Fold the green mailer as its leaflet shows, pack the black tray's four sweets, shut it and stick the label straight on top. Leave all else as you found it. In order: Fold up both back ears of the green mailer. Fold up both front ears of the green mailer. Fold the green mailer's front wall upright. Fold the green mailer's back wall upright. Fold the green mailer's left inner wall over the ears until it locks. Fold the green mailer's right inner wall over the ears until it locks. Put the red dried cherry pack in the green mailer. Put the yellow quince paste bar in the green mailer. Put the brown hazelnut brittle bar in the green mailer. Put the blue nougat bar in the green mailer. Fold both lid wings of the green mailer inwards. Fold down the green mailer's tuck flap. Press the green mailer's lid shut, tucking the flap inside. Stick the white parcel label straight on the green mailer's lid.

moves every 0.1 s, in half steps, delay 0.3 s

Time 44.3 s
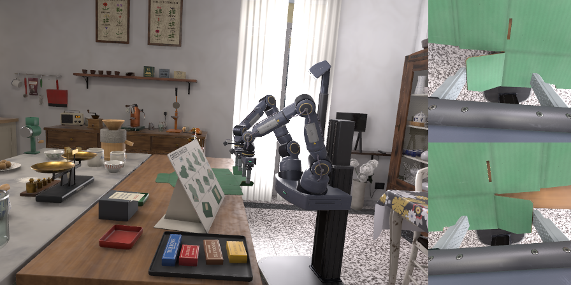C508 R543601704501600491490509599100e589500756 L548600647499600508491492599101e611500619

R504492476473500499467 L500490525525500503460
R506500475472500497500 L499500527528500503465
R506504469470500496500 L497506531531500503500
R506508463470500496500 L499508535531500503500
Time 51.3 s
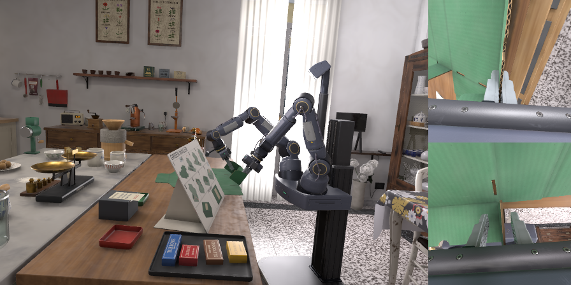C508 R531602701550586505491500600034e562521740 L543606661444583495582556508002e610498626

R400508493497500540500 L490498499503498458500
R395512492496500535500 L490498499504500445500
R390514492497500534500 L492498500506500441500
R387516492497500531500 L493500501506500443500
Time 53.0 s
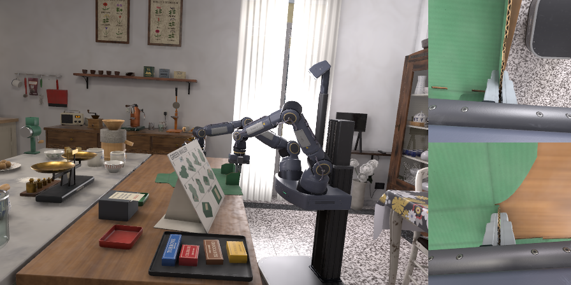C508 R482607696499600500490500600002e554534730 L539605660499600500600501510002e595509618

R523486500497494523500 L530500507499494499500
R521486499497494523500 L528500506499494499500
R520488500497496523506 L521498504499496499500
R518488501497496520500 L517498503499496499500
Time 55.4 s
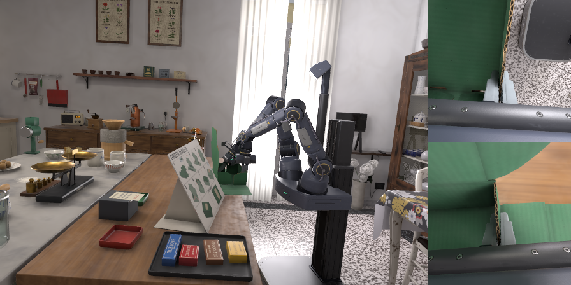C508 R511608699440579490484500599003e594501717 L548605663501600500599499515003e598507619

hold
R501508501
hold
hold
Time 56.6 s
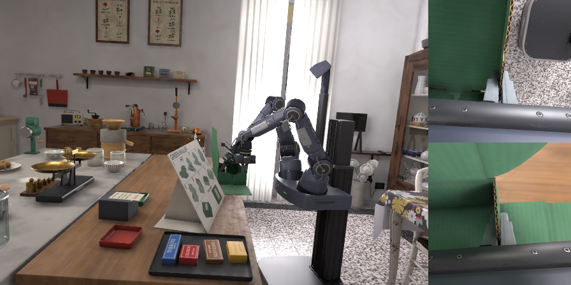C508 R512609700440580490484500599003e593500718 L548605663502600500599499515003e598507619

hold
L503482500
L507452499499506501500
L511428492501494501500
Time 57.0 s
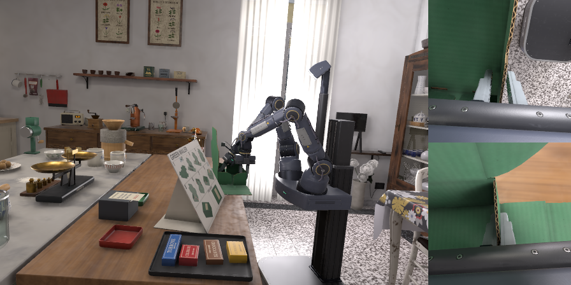C508 R512609700440580490484500599002e593500718 L547605663500600500599500516022e598507619

R500502500 L513418479504468499500
L507428462508448497500
R499502501 L497456443514442497500
L493474428518440496478
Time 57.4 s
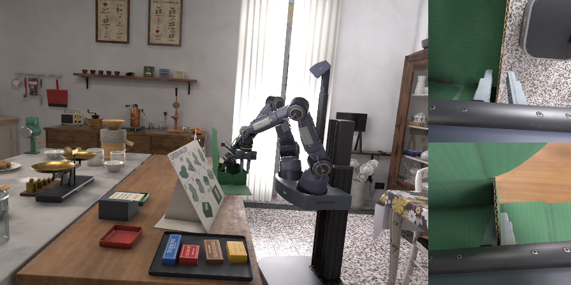C508 R512609700440580490484500599002e593500719 L549594661500600501598500520022e607502617

L489484424520440494500
L484490422523440494500
L480496424527444496500
R499502501499500501500 L476500425528446494500
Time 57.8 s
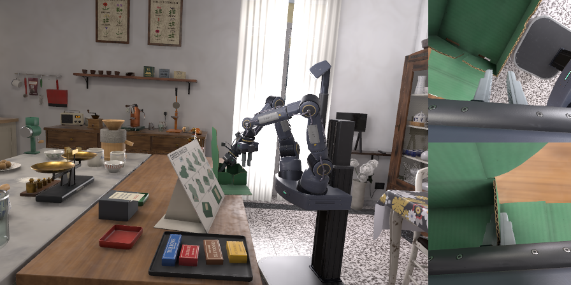C508 R512609700441580490484500599002e593500719 L548585648500599512580493560022e616500611

R499502501494500500500 L472506426531448494500
R497502503490502501500 L469510429534450494500
R497502500492502503500 L469512426534452494500
R497502500490502501500 L467512425534450494500
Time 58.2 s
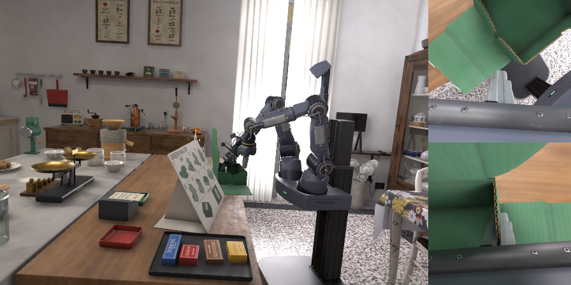C508 R512609700441580489484501599002e592500721 L543584631495595532547474585000e619502605

R497502500490502501500 L466512426534450494500
R496502501490502501500 L469526432534456494500
R496500501490502501500 L476552439534464497500
R496500501492502500500 L484568453527474499500
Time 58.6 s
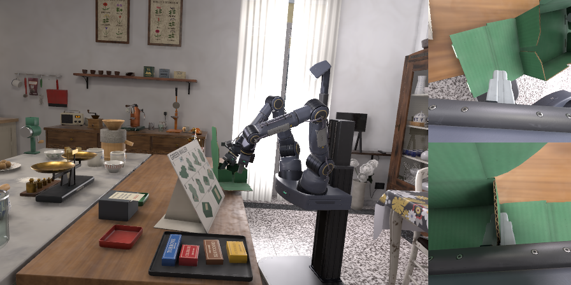C508 R512609700442580484484508598002e592500722 L535587614483584552511450586000e616508597

L494568475518488501500
L500550494510498501500
L501522501
hold
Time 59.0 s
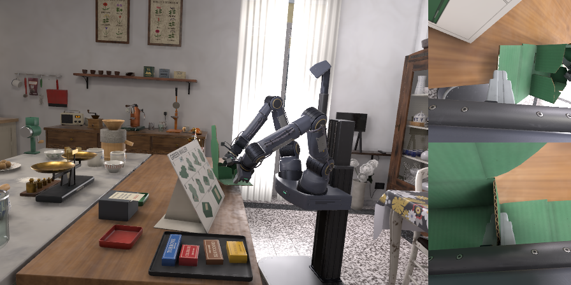C508 R512609700443579480484514598002e591500724 L530599602471571564491432572000e611518587

hold
L501498501
L500504514e501504496
L497514537
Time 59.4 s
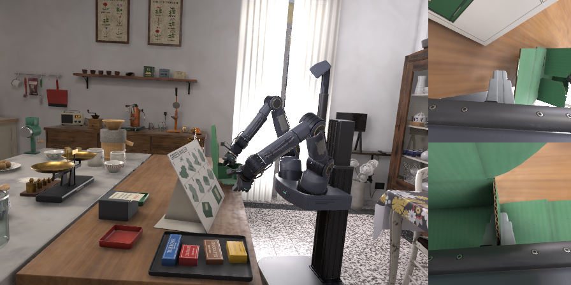C508 R512609700442579480485514598002e591500724 L530603602471569566491429570000e610520586

R497502500500500503500 L499512538500500500540
R497502500503500503500 L500496520500500500540
R497502500507500504500 L501478504500500500540
R497502500510500504500 L501462507500500500540
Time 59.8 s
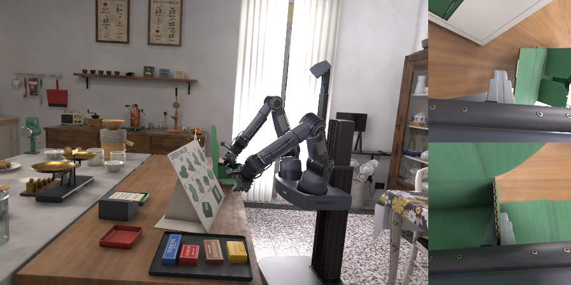C508 R512609700442579480485514598002e592500724 L530606607471569566491429570000e609521586

R499502499513500504500 L500454517501500501540
R499502499513500504500 L497452534504500501540
R497502500510500504500 L496454552504500501538
R497504500506500503500 L493456569507500501500
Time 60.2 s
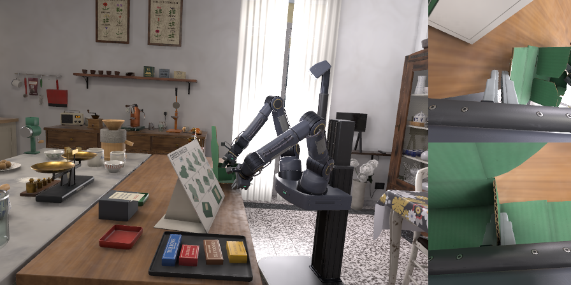C508 R512609700442580485484507598002e593500721 L530600608471569566491429570019e611517588

R497504500503500503500 L492464585508500500500
L490474592508500500500
L489486596507502501500
L490502598
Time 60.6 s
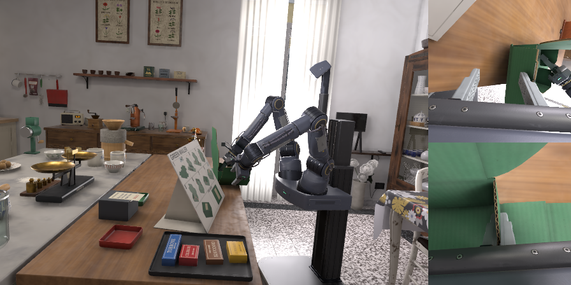C508 R512609700441580490484501599002e593500719 L528591620470566569491426567064e613513592

L492518588497500500500
L493530572492500500500
L496536552477500497500
L497534534458500494500
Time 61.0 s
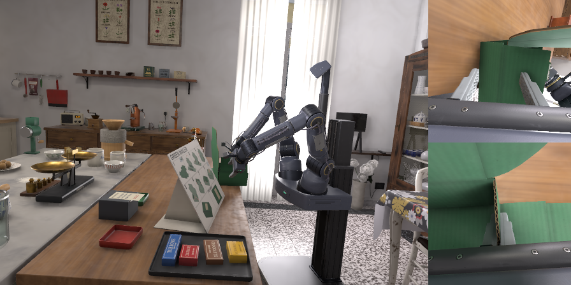C508 R512609700441580490484500599002e593500719 L526589641470563572492423564064e610512596

L500532523442500493500
L500532514432500492500
L500530506432500492500
L499530504436500493500
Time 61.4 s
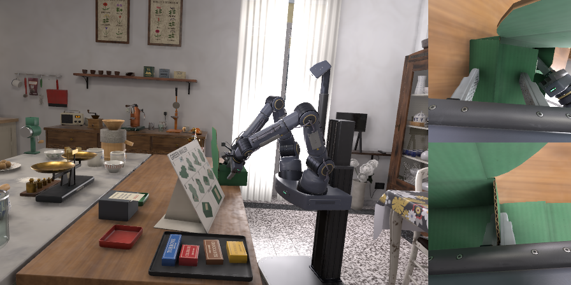C508 R512609700441580490484500599002e593500719 L525597650472578556490440579064e605507608

L499532501445500496500
L499532499456500496500
L501528496472498497460
L501520493489498500460
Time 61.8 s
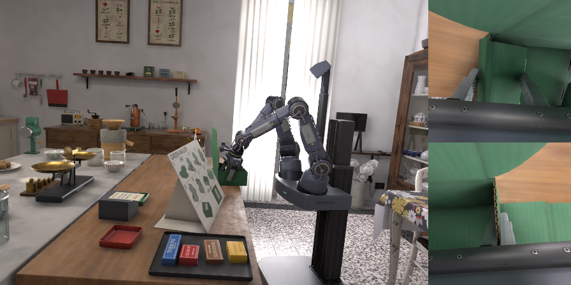C508 R512609700441580490484500599002e593500719 L524603652478597514488483598064e600503630

L503512486497500500460
L504506479
L504502476500500500500
L504498476500500500460
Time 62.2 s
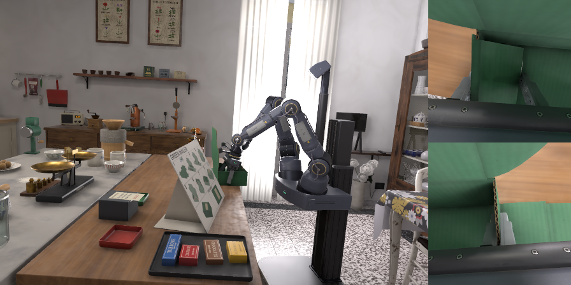C508 R512609700441580490484500599002e593500719 L524609652479598497487500599064e597504636

L504496482500500500490
L503496486500500500490
L503494489499498501490
L501496490497498500476
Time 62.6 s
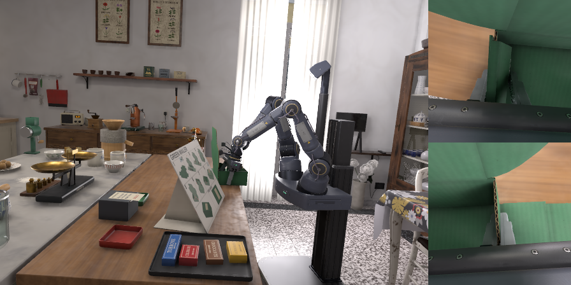C508 R512609699441580489483501599002e593500719 L525610647479598498488500599025e597504634

hold
hold
hold
L501496501500500500500
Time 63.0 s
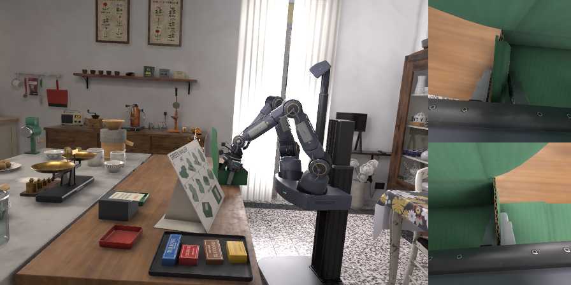C508 R512609699441580488483502599002e593500720 L525609646479598498488500599024e598504633

hold
hold
hold
hold
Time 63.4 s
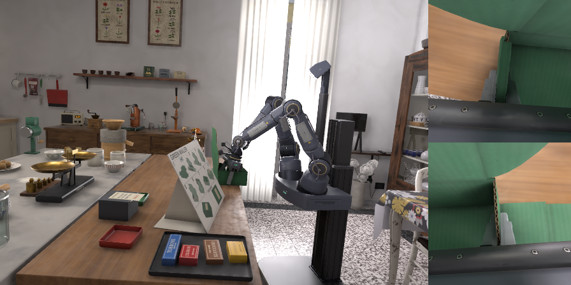C508 R512609699441580489483501599002e593500720 L525609645479598496487501599009e598504633

hold
L503496503
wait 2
L499500501500500517508
L494500500497500531500
L492500500497502540500
L493502501497500540500
L496510501496500533500
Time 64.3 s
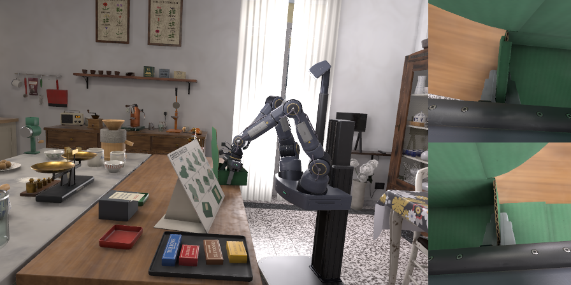C508 R512609699441580489483501599002e594500718 L525609645474597496487501599009e600502635

L501518501499502521508
L504524501499502513500
L506530500
L506532500
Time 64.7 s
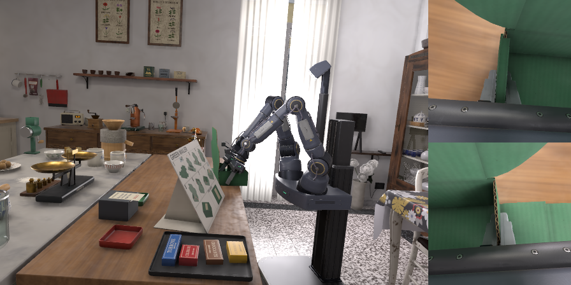C508 R512609699441580489483501599002e593500719 L523609645454589494487500599010e603500641

hold
hold
hold
hold
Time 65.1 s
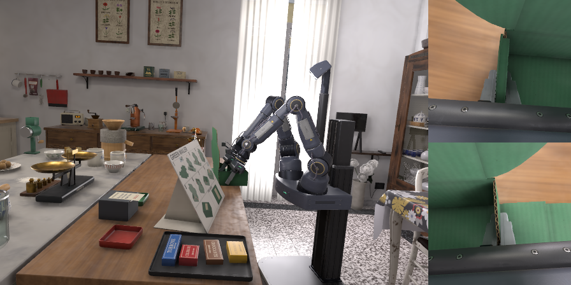C508 R512609699441580489483501599002e593500719 L523609645454588494487500599010e603500641

hold
R494504503501502501528 L506524500499502510510
R500498503 L506516500499502510504
R528460508 L506504500
R557420517499504499500 L506496500
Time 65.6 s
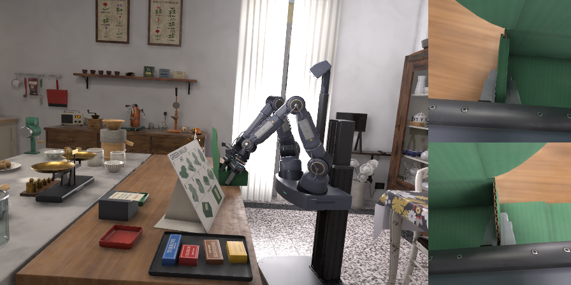C508 R512609699441580489483501599002e593500719 L523609645454588494487500599010e603500641

R561406530487502490500 L503490503
R544420555482502479500 L501488501
R521444564476500473500 L499490499
R506462565472498469500
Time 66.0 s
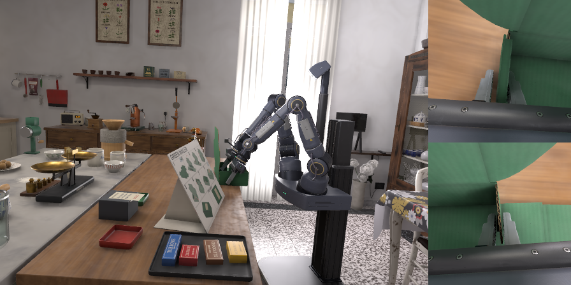C508 R520598702442580490484502599025e602494742 L524608645452588495488500599017e605499642

R493478566470496470470 L501498499500500500486
R482490572466494472500
R475500576462492473500 L501500499501500501500
R469508582459490476500 L501500499504500501500
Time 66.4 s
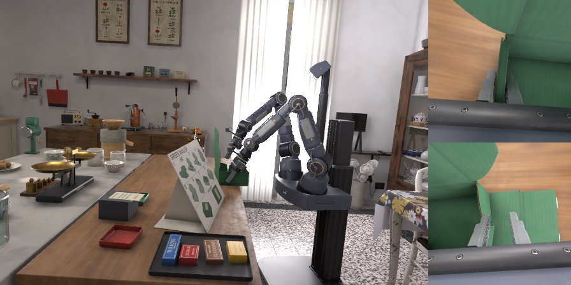C508 R523587716459587474487523597030e606496764 L523606645450587494488500599010e606498642

R466518582458490480500 L501500499510500501500
R470542572460492483500 L500500497513500501500
R479564555467494487500 L501500496513500501500
R490572535477496492500 L503500497513500501500
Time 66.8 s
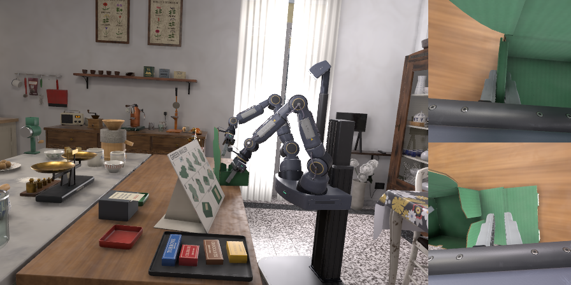C508 R517588733479582447489552585000e595502772 L524606645450587496488498599009e606498639

R499558513486500497500 L503498497513500501500
R503530500
R504510499500500500500
hold
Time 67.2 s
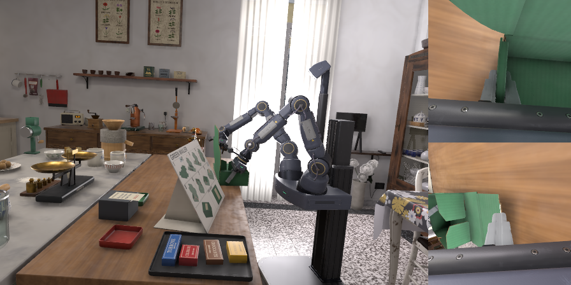C508 R513601744488570430491570571000e583514780 L523606645449586504488488599009e606499631

hold
hold
hold
L503500497
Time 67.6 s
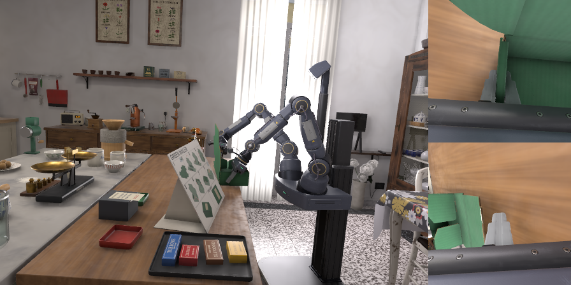C508 R513604744488569429491571570000e582515781 L523606645449586506488487598009e606499630

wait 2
R513510476
R521518456500502500540
R518506467500502500540 L503500500497500500500
R508486492500500500540 L503500500494500500500
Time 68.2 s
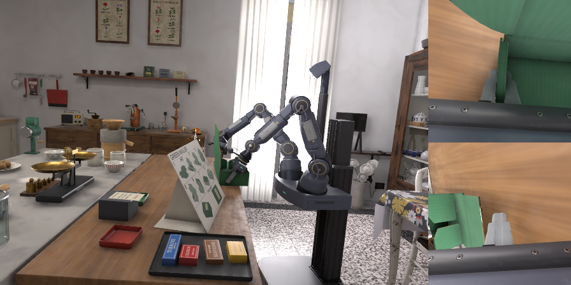C508 R513604744488569429492571570000e582514780 L523606644449586506488487598009e606499630

R503468497500500500540 L501502501490500499500
R501456490500500500540 L501502501487500499500
R504454476497498500540 L503502503487500499500
R507456459496498501528 L503502503490500499500
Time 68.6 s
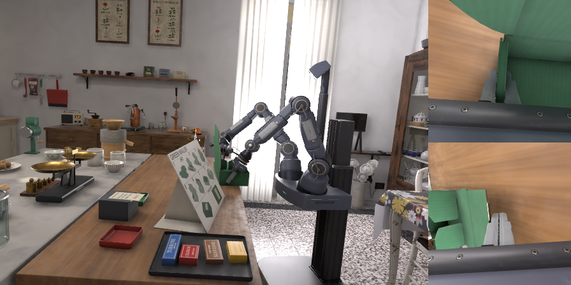C508 R516604738487569429492571570014e584512779 L524606644449586503488490599009e606499634

R510456439494500500500 L501502501492500500500
R511458424493500499500
R511468412490500499500
R511478404490500499500 L500502500500500500500
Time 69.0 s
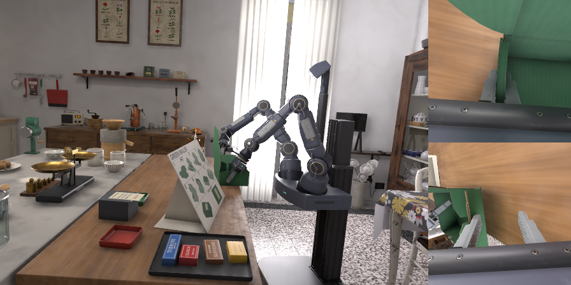C508 R517594732487568427492572569064e588508776 L524606645450586495488499599009e606498641

R513494405
R513510408
R511524421506500500500
R508536438516500501500
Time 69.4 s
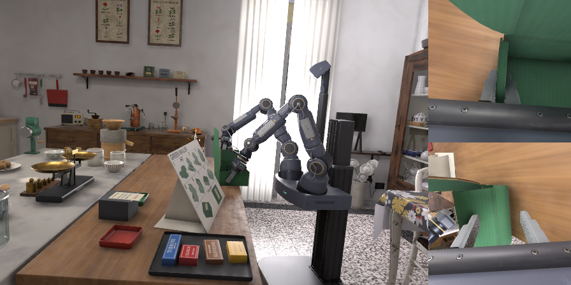C508 R519588713488563423493577564064e588506772 L524606645450587494488500599009e606498642

R508538458534500506500
R507534473551500506500
R506532483564500507500
R503532492568500508500
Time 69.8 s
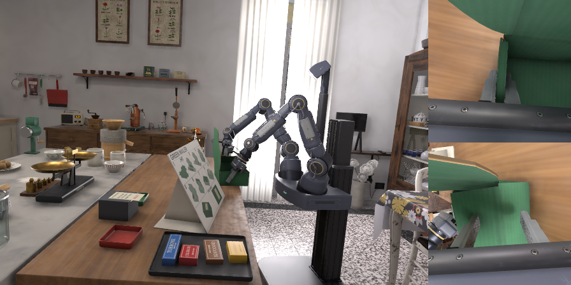C508 R521594697488569429492571570064e584506765 L524606645450586494488500599009e606498642

R500530494566500507500
R499528499561500507500e510496377
R499530501549500507500e507504391
R500530503534500506460
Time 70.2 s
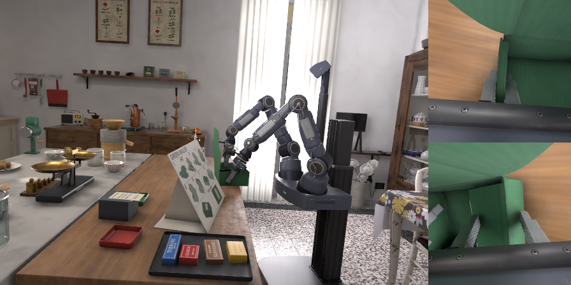C508 R522601694484593466489532594064e586500743 L524606645450586494488500599009e606498642

R500524508517502503460
R500518511507500501460
R500508517
R500504523500500500500
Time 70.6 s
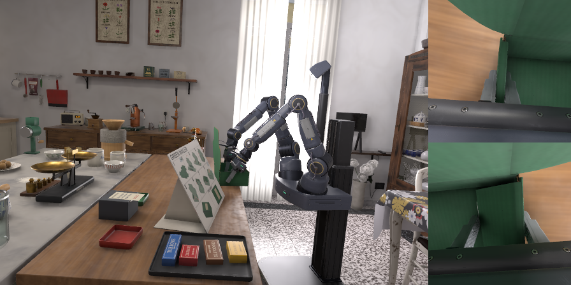C508 R521608693480598496488501599064e587502726 L523606645450586494488500599009e606498642

R499500527500502500460
R499498521500500500490
R500496517500500500490
R500496514500502500490
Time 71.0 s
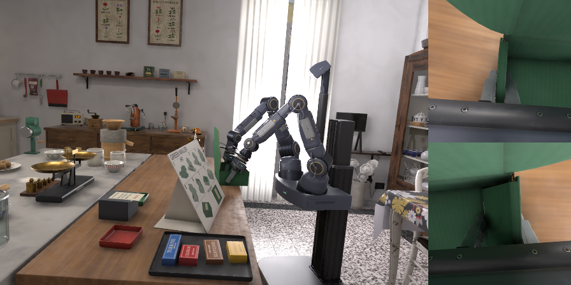C508 R521610697479598498488500599032e586502727 L523606645450586494488499599009e606498642

R501496510503502500490
R501498501503500500491
R500498503501500501493
R501498501500500500495
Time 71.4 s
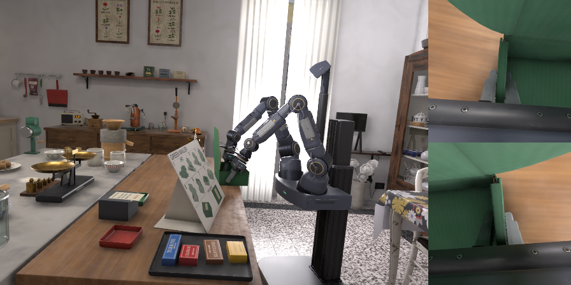C508 R520609700479598497489501599015e586501729 L523606645450586495488499599009e606498642

R501496501500500500495
hold
hold
hold
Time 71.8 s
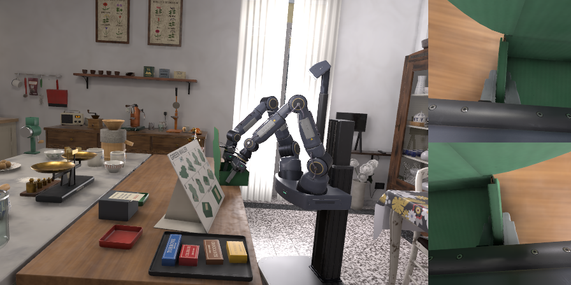C508 R520609700479598498488500599008e586501729 L523606645450586494488499599009e606498642

R497500500499500516508
R494502500496500530500
R493502501494500540500
R493508501494500540500
R499512501497500531500
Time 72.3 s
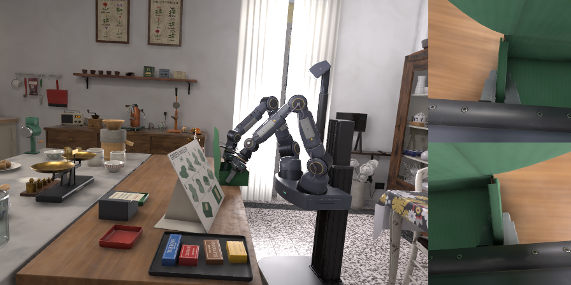C508 R520609700474597497488500599009e589500728 L523606645449586494488500599009e606498643

R503520503499500518508
R506528503499500513500
R506532503
R506534503
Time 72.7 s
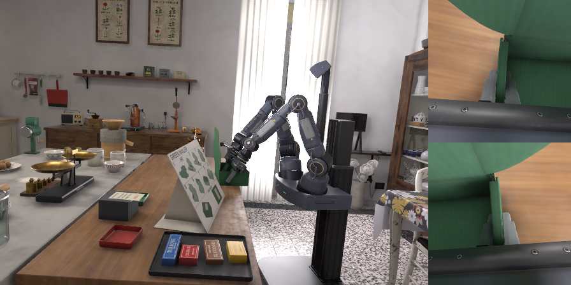C508 R518609700454589495489500599009e594499722 L524606645450587495489500599009e606498642

hold
hold
hold
hold
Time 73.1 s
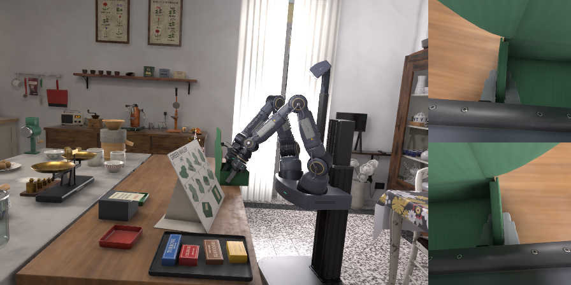C508 R518609700454588494489500599009e594499722 L524606645450587495489500599009e605498642

hold
R508524503500500508510 L500502497499498501510
R510516501500500508504 L501502496499498501505
R510506501 L507502499500500500500
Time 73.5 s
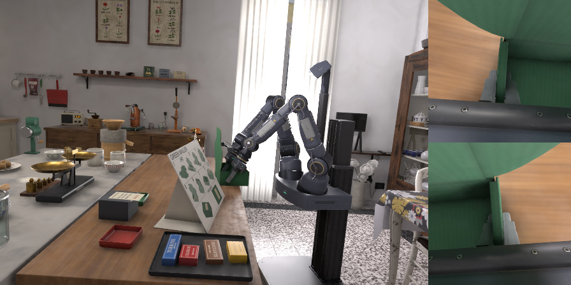C508 R518609700454589494489500599009e594499722 L524606645450587495489500599009e606498642

R510496501 L514502500
R503488500 L513500499
R500486500499498510500
R500490500 L501498501
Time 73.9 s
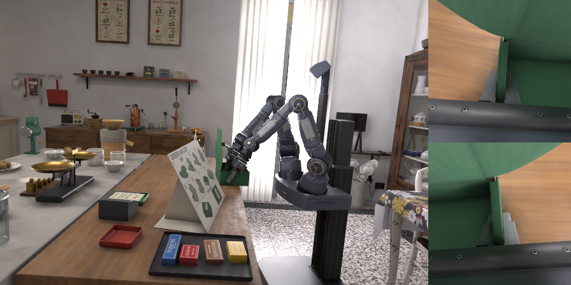C508 R519609700454589495489500599013e596498722 L525607645451587495489500599015e607498642

R500494500500500503496 L501500501500500500496
hold
R501498501499500501497 L501498499499500501497
hold
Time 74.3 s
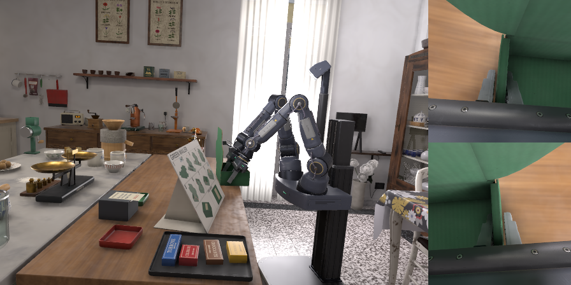C508 R519607700451587495489500599009e598498721 L525607645450587495489500599010e607498642

R500498500500502500500 L497498497500500500500
R492488492500508500500 L473490490500508500500
R483480486500516500500 L448482482500516500500
R477476480500520500500 L435478477500520500500
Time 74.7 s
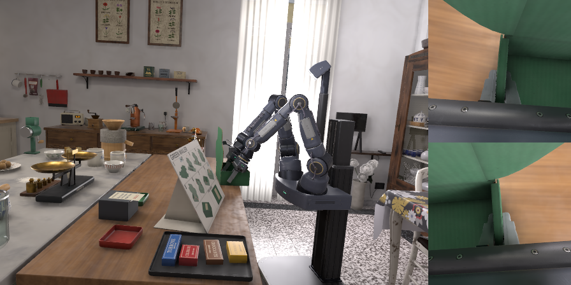C508 R519607700450587495489500599009e598498721 L525606645450586495489500599009e607498642

R477478480500520500500 L435478480500520500500
R477486480500522500500 L434486482499522501500
R479496482499520501500 L439496484499520501500
R489510489 L465510490
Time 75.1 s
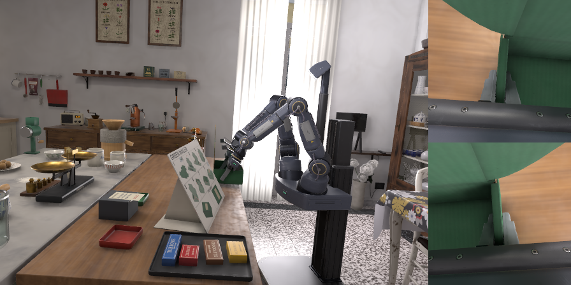C508 R514602696450587502504500600009e599499714 L512602641450587502504500600009e601502628

R497520497500502500500 L489520497500502500500
R503522503 L500522500
R503518503500500500521 L501518501499500501521
R503510503
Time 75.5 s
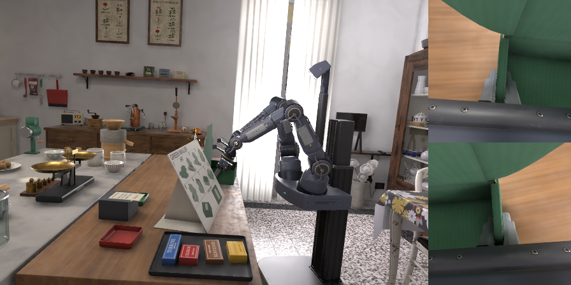C508 R511604694451587507514500599009e597503708 L504604639451587507514500599009e595508622

L501502501
hold
hold
hold
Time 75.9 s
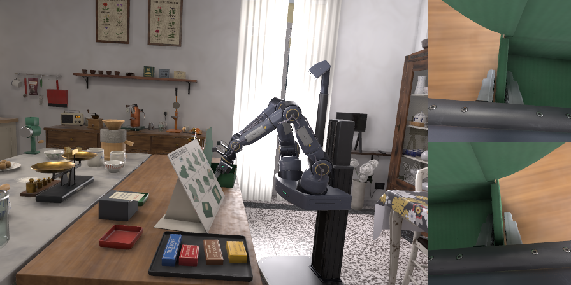C508 R511607694451587507514500599029e596504706 L504607639450587507514500599029e594508622

R506490500 L506490500
R530450499499496499500 L527454496500500497500
R554408497500492494500 L548414492500504494500
R559394508500480483500 L557400486496516484500
